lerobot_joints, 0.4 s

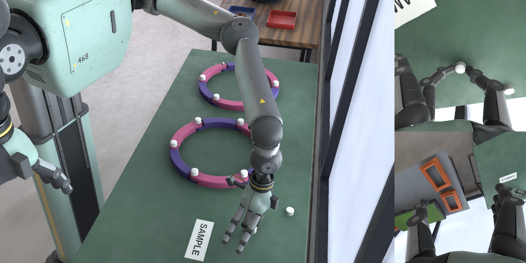R joints 2 136 4 110 -75 44 27, 398 -468 439, 0 0 -100, 0 100 0, 126, tips 0 -75 145, 23 74 147, 0 74 147, -23 74 147. L joints 81 3 -113 57 -63 8 50, 597 17 23, -1 -7 -100, 13 99 -7, 19, tips 0 19 145, 23 -100 132, 0 -18 147, -23 -103 129. Torso joints 814. Base. Camera 849 -692 934, -41 67 -62, 85 52 1
{"right_j1.pos": 1.5, "right_j2.pos": 135.7, "right_j3.pos": 3.5, "right_j4.pos": 110.2, "right_j5.pos": -75.2, "right_j6.pos": 44.0, "right_j7.pos": 27.1, "right_grip.pos": 100, "right_thumb_x.pos": 0.0, "right_thumb_y.pos": -75.3, "right_thumb_z.pos": 145.1, "right_index_x.pos": 23.0, "right_index_y.pos": 73.6, "right_index_z.pos": 146.7, "right_middle_x.pos": 0.0, "right_middle_y.pos": 73.6, "right_middle_z.pos": 146.7, "right_ring_x.pos": -23.0, "right_ring_y.pos": 73.6, "right_ring_z.pos": 146.7, "left_j1.pos": 81.5, "left_j2.pos": 3.3, "left_j3.pos": -112.5, "left_j4.pos": 57.2, "left_j5.pos": -62.7, "left_j6.pos": 7.6, "left_j7.pos": 49.7, "left_grip.pos": 15, "left_thumb_x.pos": 0.0, "left_thumb_y.pos": 18.9, "left_thumb_z.pos": 144.9, "left_index_x.pos": 23.0, "left_index_y.pos": -99.8, "left_index_z.pos": 131.8, "left_middle_x.pos": 0.0, "left_middle_y.pos": -17.6, "left_middle_z.pos": 146.7, "left_ring_x.pos": -23.0, "left_ring_y.pos": -102.6, "left_ring_z.pos": 129.2, "t1.pos": 814.0, "forward.pos": 0.0, "left.pos": 0.0, "turn_left.pos": 0.0}

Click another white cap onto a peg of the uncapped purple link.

{"right_j1.pos": 1.5, "right_j2.pos": 135.7, "right_j3.pos": 3.5, "right_j4.pos": 110.2, "right_j5.pos": -75.2, "right_j6.pos": 44.0, "right_j7.pos": 27.1, "right_grip.pos": 100, "right_thumb_x.pos": 0.0, "right_thumb_y.pos": -75.3, "right_thumb_z.pos": 145.1, "right_index_x.pos": 23.0, "right_index_y.pos": 73.6, "right_index_z.pos": 146.8, "right_middle_x.pos": 0.0, "right_middle_y.pos": 73.6, "right_middle_z.pos": 146.8, "right_ring_x.pos": -23.0, "right_ring_y.pos": 73.6, "right_ring_z.pos": 146.8, "left_j1.pos": 81.8, "left_j2.pos": 3.5, "left_j3.pos": -112.3, "left_j4.pos": 57.7, "left_j5.pos": -63.0, "left_j6.pos": 7.5, "left_j7.pos": 49.9, "left_grip.pos": 0, "left_thumb_x.pos": 0.0, "left_thumb_y.pos": 8.8, "left_thumb_z.pos": 140.8, "left_index_x.pos": 23.0, "left_index_y.pos": -92.1, "left_index_z.pos": 137.8, "left_middle_x.pos": 0.0, "left_middle_y.pos": 1.5, "left_middle_z.pos": 139.4, "left_ring_x.pos": -23.0, "left_ring_y.pos": -93.8, "left_ring_z.pos": 136.7, "t1.pos": 814.0, "forward.pos": -0.1, "left.pos": 0.1, "turn_left.pos": 0.0}
